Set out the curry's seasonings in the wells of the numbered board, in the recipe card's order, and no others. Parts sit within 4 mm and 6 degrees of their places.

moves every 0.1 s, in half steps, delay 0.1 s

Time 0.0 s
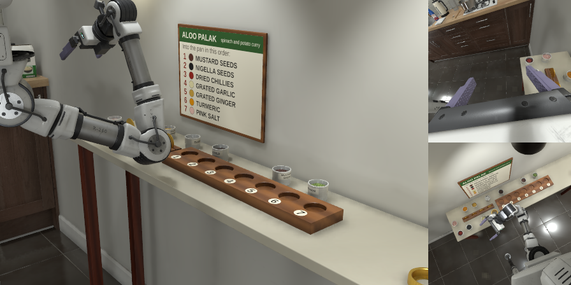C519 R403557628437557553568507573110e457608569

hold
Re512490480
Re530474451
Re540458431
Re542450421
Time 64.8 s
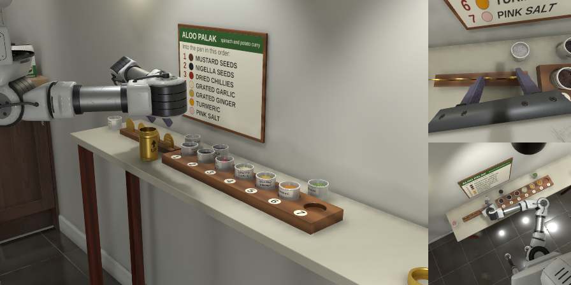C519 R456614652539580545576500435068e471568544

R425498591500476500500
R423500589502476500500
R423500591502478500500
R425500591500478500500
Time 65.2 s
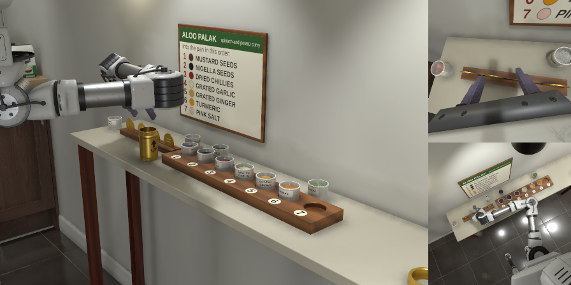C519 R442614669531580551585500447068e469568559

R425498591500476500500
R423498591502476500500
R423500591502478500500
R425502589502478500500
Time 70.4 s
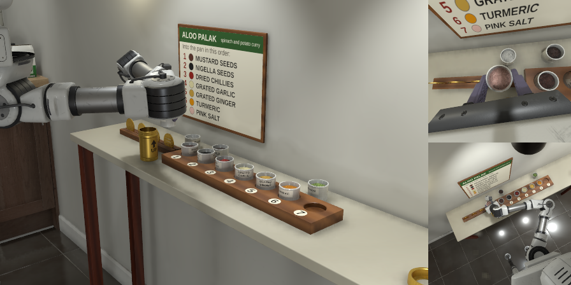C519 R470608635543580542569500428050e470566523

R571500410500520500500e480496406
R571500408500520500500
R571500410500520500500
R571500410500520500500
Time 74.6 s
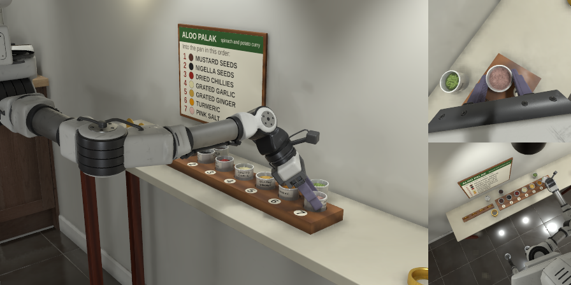C519 R558627517560580492487500401050e446578476

hold
R500502500500500500518
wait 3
R500500500
hold
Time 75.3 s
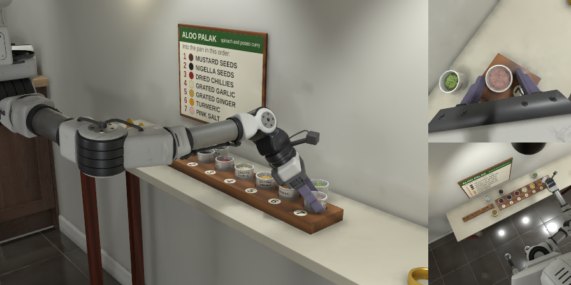C519 R558627517560580492487500401068e446579476

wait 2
R498480500
R494458499
R483434495
R469422490
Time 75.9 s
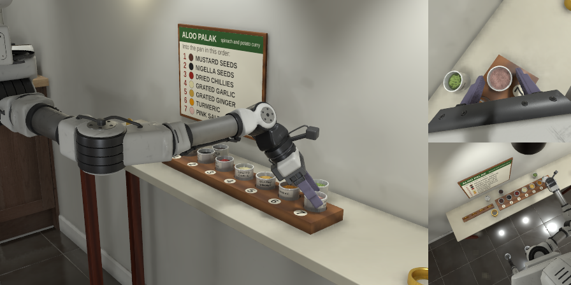C519 R557621517560580492487500401068e445575474

R452416484
R434420481
R427432479
R427446477
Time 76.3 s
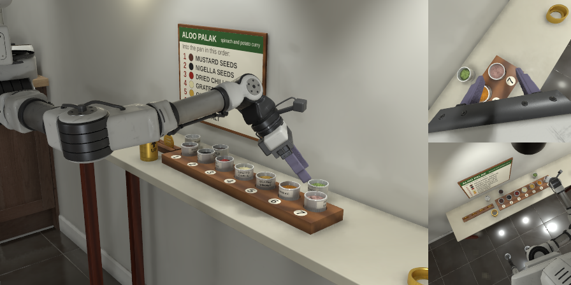C519 R548606514560580492487500401068e439568469

R440464482
R456476487
R475490493
hold
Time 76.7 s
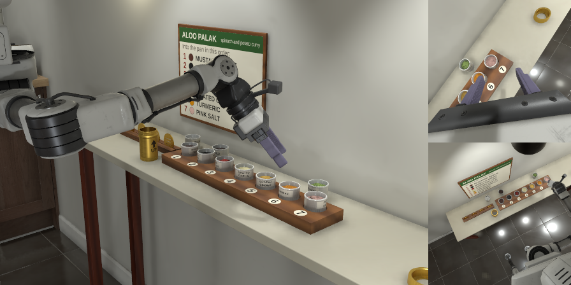C519 R535597511560580492487500401068e429564462

hold
hold
hold
hold
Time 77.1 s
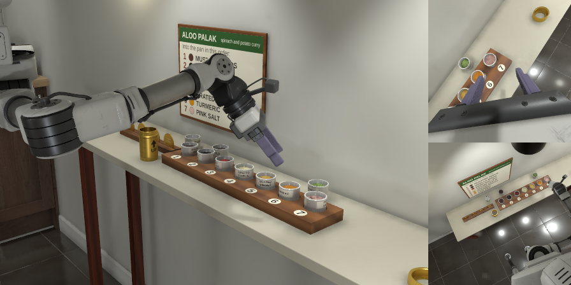C519 R534597510560580492487500401068e428564461

hold
hold
hold
hold
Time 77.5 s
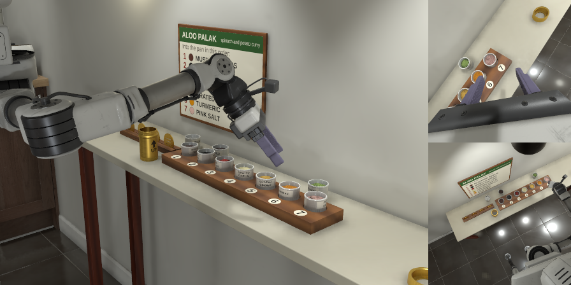C519 R534597510560580492487500401068e428564462

done
